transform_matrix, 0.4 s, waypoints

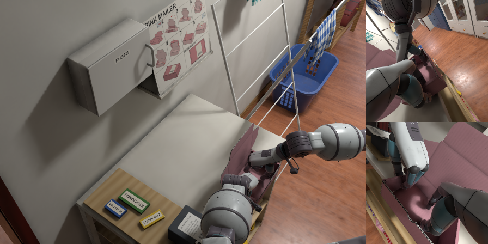R 550 -97 804, 4 0 -100, 93 38 4, 20, tips 21 31 153, 22 88 155, 9 54 93. L 544 35 816, 14 0 -99, -4 100 0, 0, tips 22 -45 152, 25 -69 153, 9 -56 78. Base. Camera 249 825 2094, 41 -55 -73, -80 -60 0
right matrix: -0.376 0.926 0.037 0.550 0.927 0.376 0.002 -0.097 -0.013 0.035 -0.999 0.804; gripper: 0.020; thumb: 0.021 0.031 0.153; index: 0.022 0.088 0.155; middle: 0.009 0.054 0.093
left matrix: -0.989 -0.041 0.144 0.544 -0.041 0.999 0.002 0.035 -0.144 -0.004 -0.990 0.816; gripper: 0.000; thumb: 0.022 -0.045 0.152; index: 0.025 -0.069 0.153; middle: 0.009 -0.056 0.078
base: 0.000 0.000 0.000

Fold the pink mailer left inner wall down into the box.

right matrix: -0.376 0.926 0.043 0.548 0.927 0.376 0.002 -0.098 -0.014 0.041 -0.999 0.788; gripper: 0.027; thumb: 0.023 0.024 0.154; index: 0.021 0.089 0.156
left matrix: -0.989 -0.040 0.140 0.543 -0.040 0.999 0.005 0.035 -0.140 -0.001 -0.990 0.812; thumb: 0.023 -0.068 0.144; index: 0.028 -0.052 0.146
